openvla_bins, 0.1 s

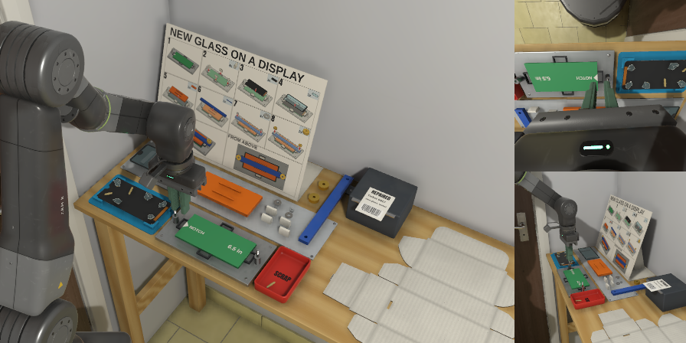R -165 73 1332, -2 72 69, -89 -33 32, 13. Camera 1051, 2 -72 -69

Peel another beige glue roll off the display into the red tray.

114 120 136 129 123 120 31
